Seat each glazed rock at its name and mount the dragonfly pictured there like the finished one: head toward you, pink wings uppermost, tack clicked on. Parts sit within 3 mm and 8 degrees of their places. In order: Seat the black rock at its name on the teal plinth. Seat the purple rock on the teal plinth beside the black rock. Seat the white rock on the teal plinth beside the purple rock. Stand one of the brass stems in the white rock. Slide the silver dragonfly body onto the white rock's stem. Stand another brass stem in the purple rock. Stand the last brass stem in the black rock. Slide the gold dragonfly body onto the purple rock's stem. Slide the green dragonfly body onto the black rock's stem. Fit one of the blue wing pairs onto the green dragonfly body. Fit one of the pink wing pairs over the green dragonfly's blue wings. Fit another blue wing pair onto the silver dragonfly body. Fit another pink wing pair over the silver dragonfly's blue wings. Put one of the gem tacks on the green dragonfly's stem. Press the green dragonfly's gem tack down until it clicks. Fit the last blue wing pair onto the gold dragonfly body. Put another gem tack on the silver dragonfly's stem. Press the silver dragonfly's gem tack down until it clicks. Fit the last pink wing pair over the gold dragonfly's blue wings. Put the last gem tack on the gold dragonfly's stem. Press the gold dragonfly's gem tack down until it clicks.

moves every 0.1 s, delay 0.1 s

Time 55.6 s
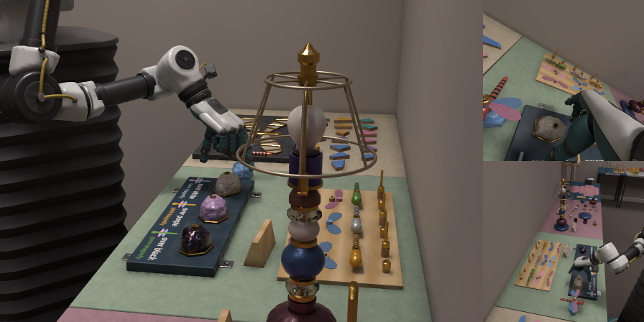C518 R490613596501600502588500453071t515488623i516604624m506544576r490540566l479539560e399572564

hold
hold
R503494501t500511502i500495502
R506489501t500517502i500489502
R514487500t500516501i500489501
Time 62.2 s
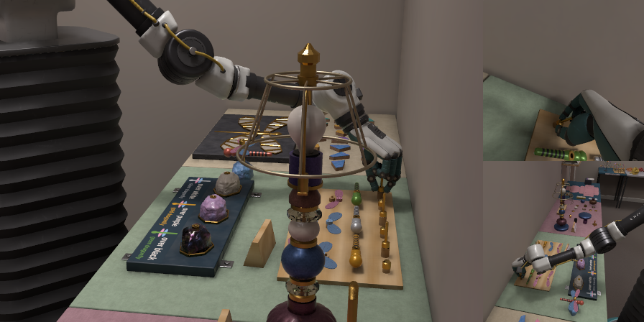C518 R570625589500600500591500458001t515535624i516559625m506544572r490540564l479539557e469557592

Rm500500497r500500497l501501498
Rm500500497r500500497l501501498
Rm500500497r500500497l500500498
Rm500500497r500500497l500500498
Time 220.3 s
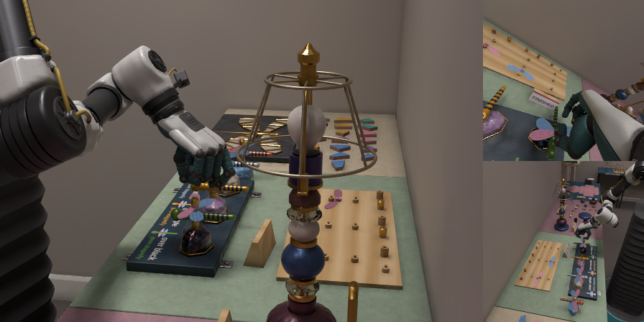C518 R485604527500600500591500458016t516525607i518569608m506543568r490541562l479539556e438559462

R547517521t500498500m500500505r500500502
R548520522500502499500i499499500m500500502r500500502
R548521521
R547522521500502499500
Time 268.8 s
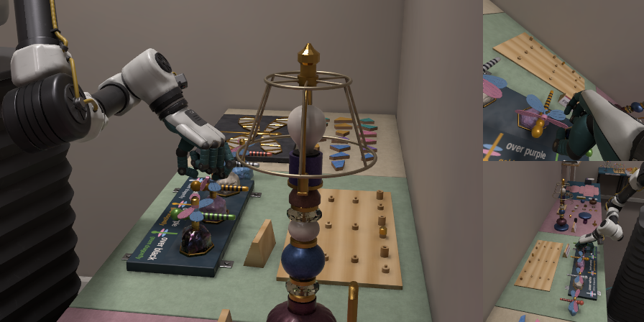C518 R480609551497600494595501468016t518525607i517568608m506543574r490540566l479539559e429560487

hold
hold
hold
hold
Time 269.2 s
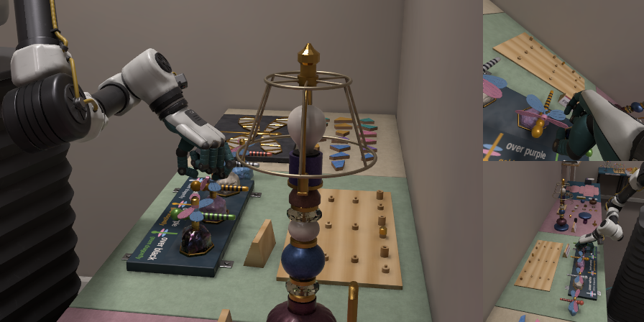C518 R480609551497600494595501468016t518525607i517568608m506543574r490540566l479539559e429560487

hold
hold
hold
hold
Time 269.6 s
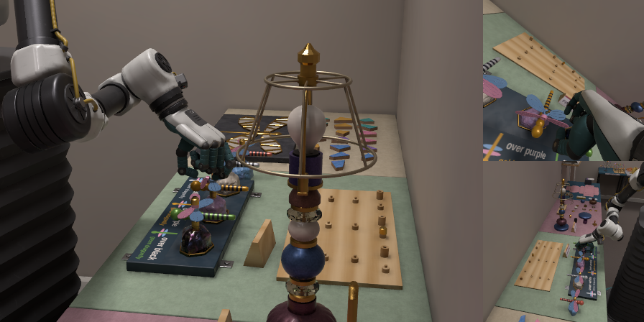C518 R480609551497600494595501468016t518525607i517568608m506543574r490540566l479539559e429560487

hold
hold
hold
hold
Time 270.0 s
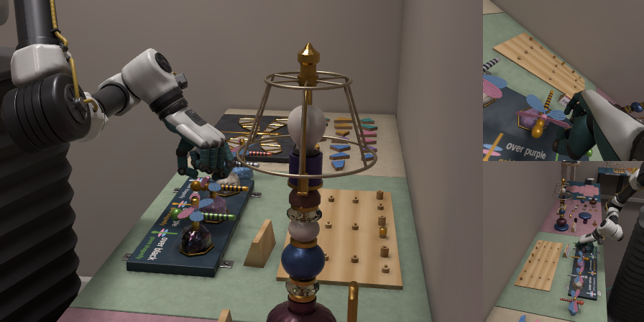C518 R480609551497600494595501468016t518525607i517568608m506543574r490540566l479539559e429560487

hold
R499500501500499500500t500505500i501495500
R499501501500498500500t500503499i500497499
R499501501501497499500t500504500i500496500
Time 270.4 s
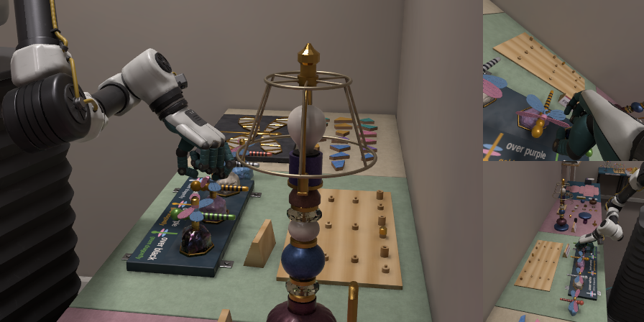C518 R480609551497600494595501469014t517526607i517567608m506543574r490540566l479539559e429560487

R499501502501497499500t500502499i500498499m500500499
R499500502501498500500i500499500m500500501
R499500502501498500500i501497499m500500499
R500500501501497499500i500500501m500500501
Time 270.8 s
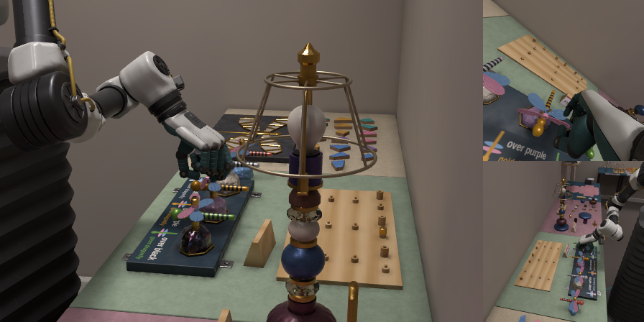C518 R480610551498600496596501472008t518530606i518564607m506543574r490540566l479539559e428559485

R500500501501497499500t500502499i500497499m500500499
R499500501501497500500t500500501i500501501m500500501
R499500502501497500500i500501500
Rt500499501
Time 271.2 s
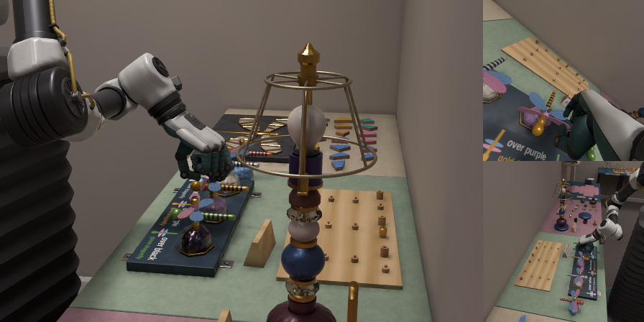C518 R480610551499600497597501476007t517531606i518563608m506543574r490540566l479539559e429556483

R499500502501498499500
R499500502501497499500
R499500501501497500500
R499500501501497500500
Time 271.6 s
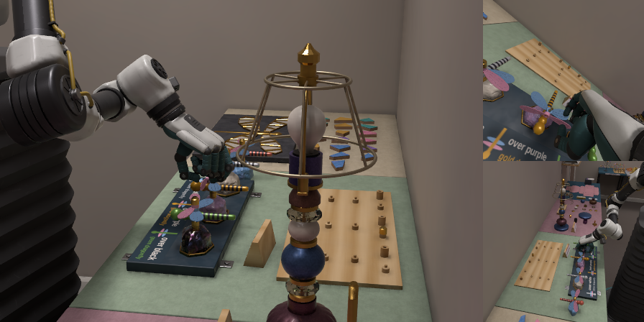C518 R480610551500600498598500479008t517531607i518564608m506543575r490540566l479539559e429556482

R499501501
R499502502501498499500
R499503502
R499502501500499500500
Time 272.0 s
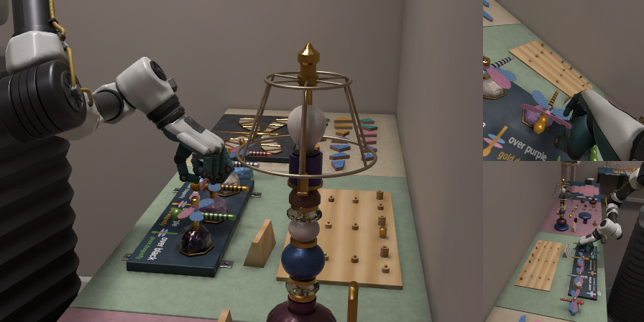C518 R480611552500600500599500483008t517531607i518564608m506543575r490540566l479539559e428554480

hold
hold
Rt500505500i500495500
hold
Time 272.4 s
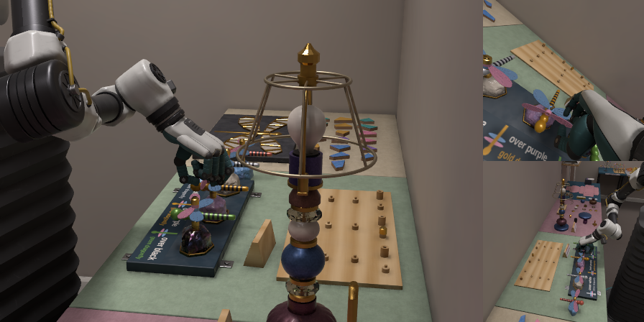C518 R480612551500600500599500484008t517531607i518564608m506543575r490540566l479539559e429554480

Ri500495500
Ri501495500
Ri501495500
Rt500501500i501495500
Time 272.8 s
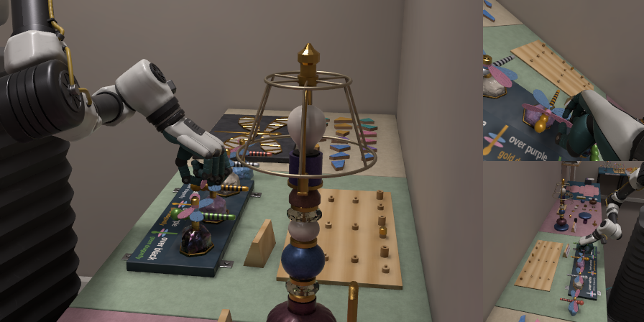C518 R480612551500600500599500484000t517536607i518558608m506543575r490540566l479539559e429554480

Rt500502500i500495500
Rt500503500i500496500
Rt500503500
Rt500504500
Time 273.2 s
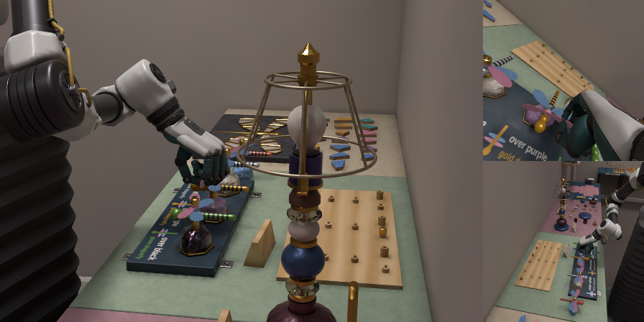C518 R480612551500600500599500484000t517537607i519552608m506543575r490540566l479539559e429554480

Rt501502498i501497498m500500499
Rt501505496i502493496m500500497r500501498l500500498
Rt501508494i502490493r500500497
Ri501492494m500500497l501500497
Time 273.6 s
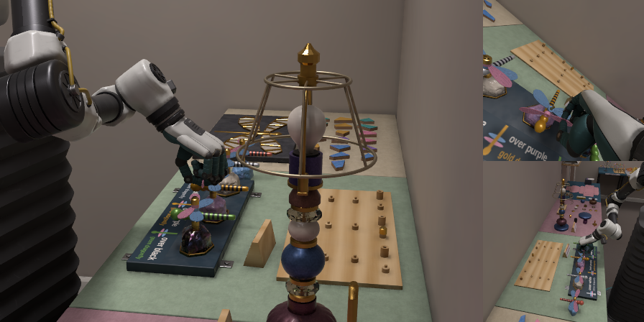C518 R480612551500600500599500484000t518539606i521551608m506543573r490540564l479539558e429554480

Rt501509495i500491494m500500497r500500497
Rm500500497r500500497l501501498
Rm500500497r500500497l500500498
Rm500500497r500500497l500500498
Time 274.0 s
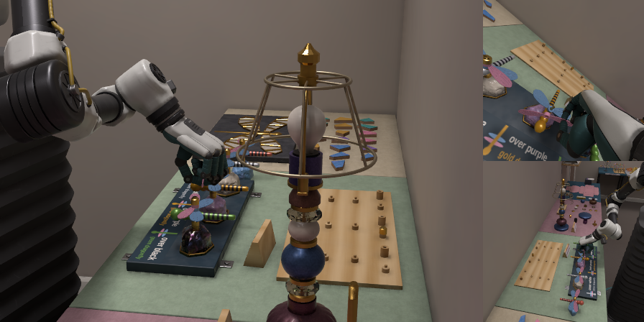C518 R480612551500600500599500484000t518539606i520550608m506543569r490540561l479540555e429554480

R500496502
R500490502m500500497r500501497l500501498
R499486502
R499484501
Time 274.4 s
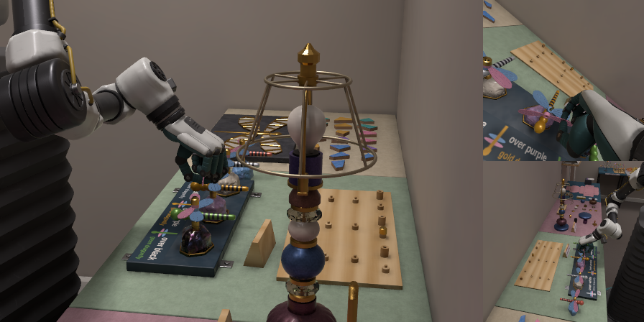C518 R480610552500600500599500484000t518539606i520550608m507543566r491541558l479540553e431552479

R499487501m500501498r499501499l500501499
hold
hold
Rm500501499r500502499l500501499
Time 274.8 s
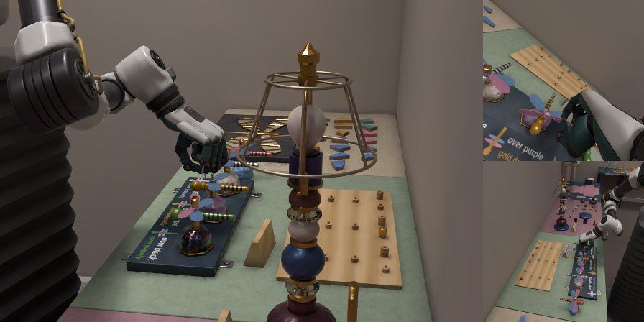C518 R480606551500600500599500483000t518539606i520550608m507544563r490541557l478541552e434550478

hold
R500498502
R502492504
R505486506
R514485512500501499500
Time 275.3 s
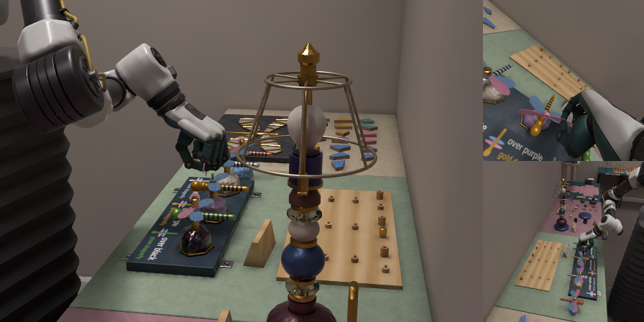C518 R481604552500600500599500484000t518539606i520550608m506545563r490543556l478542551e436549478

R525488518
R533495522502502500500
R538501522503502501500
R540506520505503501500
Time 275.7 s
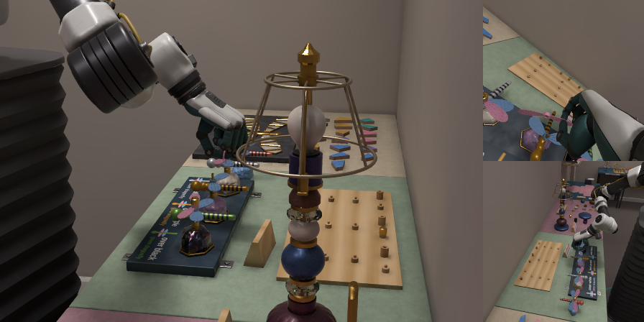C518 R494601560500600502598501481000t518539606i520550608m506545563r490543556l478542551e459540484

R540509518506504501500
R540513515507504502500
R539515512508504503500
R540517509509504503500
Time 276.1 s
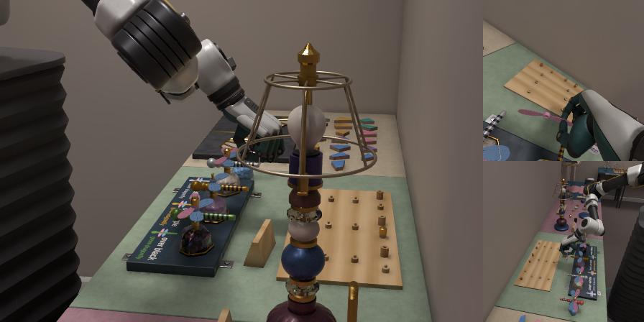C518 R509606565498599510597505477000t518539606i520550608m506545563r490543556l478542551e468536489

R540520506510505503500
R539523502512505503500
R536525499512505504500
R530528497511505504500
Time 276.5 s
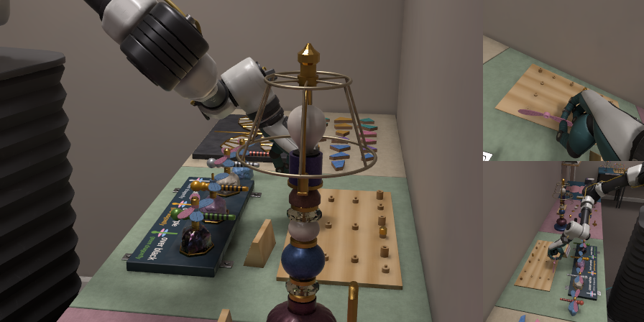C518 R527616567493596527595515471000t518539606i520550608m506545563r490543556l478542551e470538493

R523531496510504503500
R512528496506502502500
R504522498503501501500
R499515500
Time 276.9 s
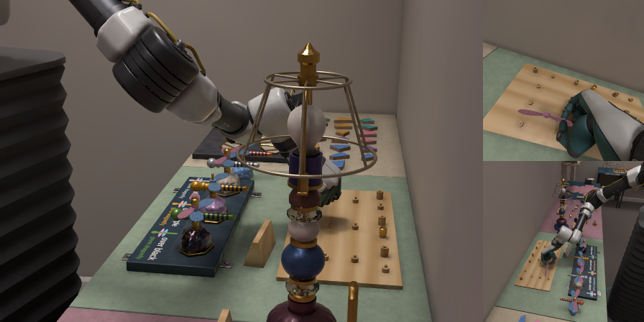C518 R533626566491593537593522469000t518539606i520550608m506545563r490543556l478542551e466546497

R498510501
R498507500
R499506500499500499500t502507496i501493496
R501503501496499497500t501502499i500498499
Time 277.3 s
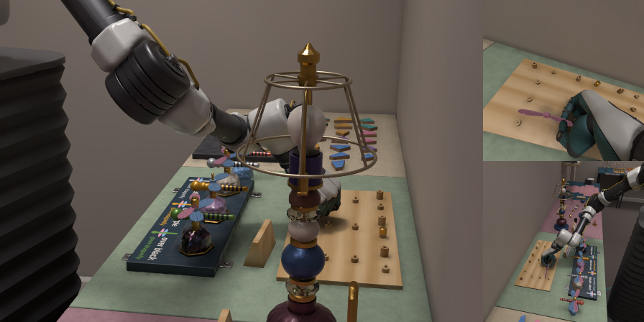C518 R533631566491592537593522469000t518539606i520550608m506545563r490543556l478542551e463551500

R502500501492497494500t500499500i500501500
R502497500489496492500t500497500i501503500
R502497500489496491500t500499500i500501500
R502497501489497491500t500498500i500502500
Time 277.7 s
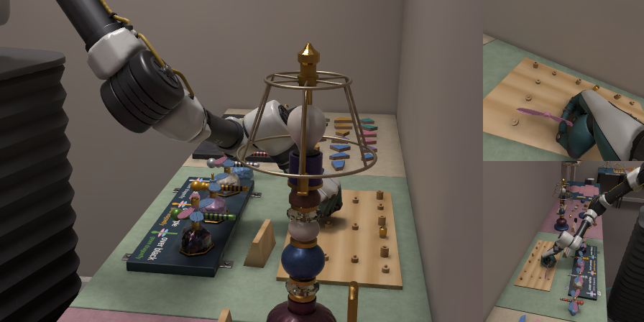C518 R535631565497597526595510471000t518537606i520553608m507545562r490543556l478542551e460555502

R502497501490497492500t500494500i499508500m500499503r500498502l500498502
R502497500492497494500t500491501i499513500m500498507r500499504l500499502
R503498500495498496500t500498500i499507500m500498507r500497504l501498505
R502499500t499494501i498508500m500499507r500499506l500499503
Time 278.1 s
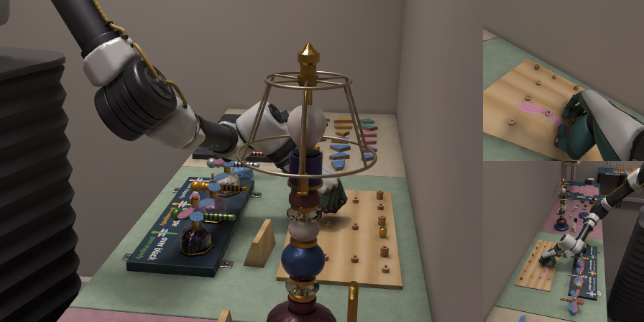C518 R536631565506599513597497475008t518530607i519563608m507543569r490541559l478541553e457560507

R502498500t500496500m500500505r500499503l501498504
Rr500500502l501498503
Rm500501502r500500502l501499503
R500496501498500500500
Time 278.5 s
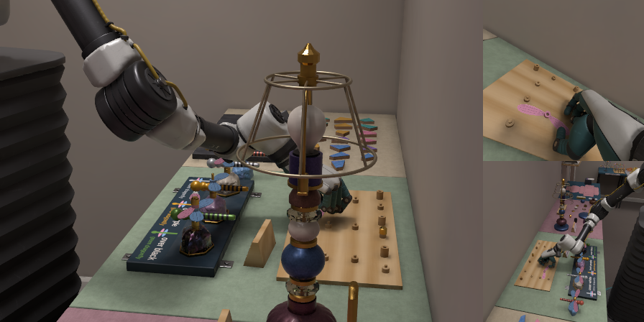C518 R537631565507599513597497475014t517526607i517568608m507543573r490540563l479538557e457560507

R500493501496499501500r500500502
R500491502495499502500r500500502l500501501
R499492502495499503500
R499492503495499503500
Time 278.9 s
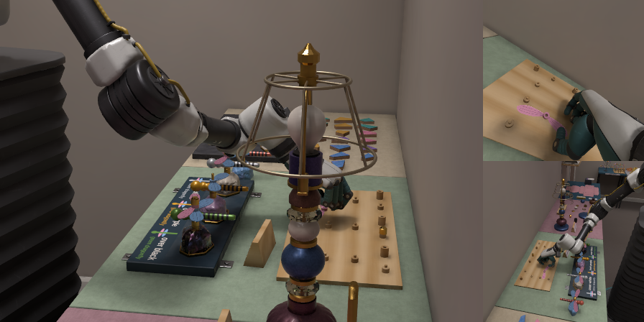C518 R537629565504600507597498476015t518526607i517568608m507544574r490540566l479539559e458560508

R500491502495498503500
R500491502496499503500
R500492502496499502500
hold
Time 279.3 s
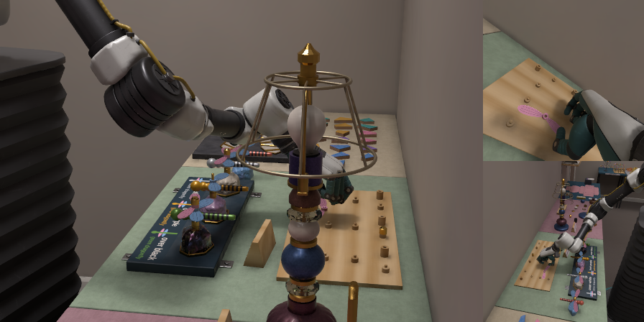C518 R537626565500600501598500478015t518526607i517568608m507544574r490540566l479539559e460559510

hold
R499498500
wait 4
R500498500
R500498499
hold
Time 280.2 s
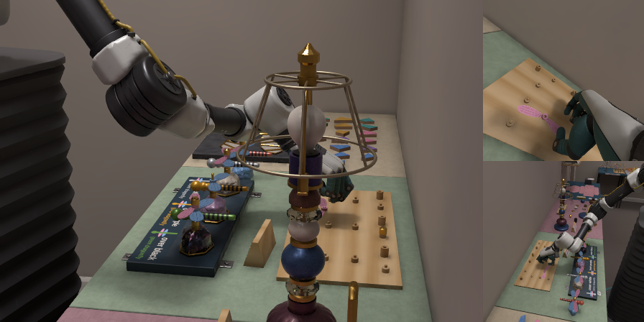C518 R537625565500600500598500479015t518526607i517568608m507544574r490540566l479539559e461559510

hold
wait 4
R500498505t500502499i501498499
R501497510t500505498i501495498m500500498r500500498l500500499
R502498516499500500500t500503499i500498499m499500500r500500499l500499500
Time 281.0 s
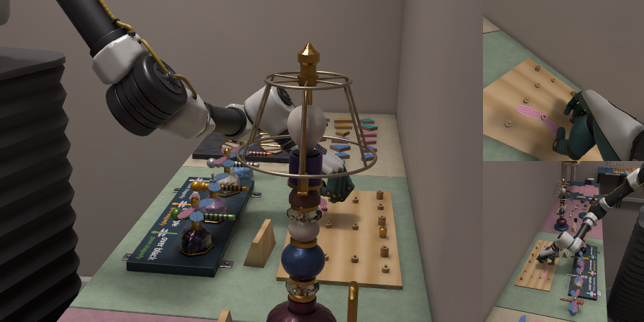C518 R538625566500600500598500479014t518527606i518567607m507544574r490540566l479539559e460560511

R503499518t500505499i500496499m500500498r500500498l500500498
R502501516t500498501i500502501m500500501r500500501l500500501
R502502511
R500501506
